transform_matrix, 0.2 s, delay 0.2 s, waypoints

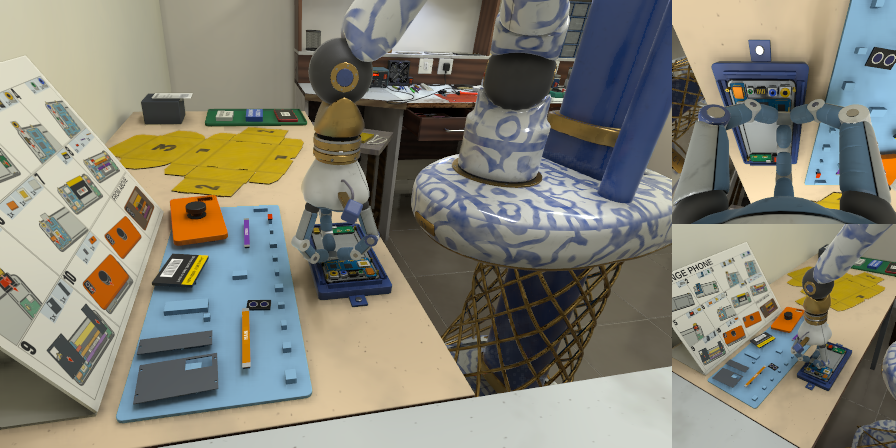R 421 95 36, 0 0 -100, 77 -63 0, 16, tips 0 -16 132, 14 8 132, -13 7 133. Base. Camera 616 563 360, -35 -81 -47, -93 37 5
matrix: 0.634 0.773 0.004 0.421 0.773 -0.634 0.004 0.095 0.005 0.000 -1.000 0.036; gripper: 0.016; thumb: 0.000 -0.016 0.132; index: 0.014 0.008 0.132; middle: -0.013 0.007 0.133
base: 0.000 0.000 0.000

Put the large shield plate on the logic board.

matrix: 0.627 0.779 -0.001 0.419 0.779 -0.627 0.007 0.100 0.005 -0.005 -1.000 0.029; gripper: 0.001; thumb: 0.000 -0.015 0.131; index: 0.011 0.007 0.130; middle: -0.012 0.007 0.132
base: 0.000 0.001 0.000
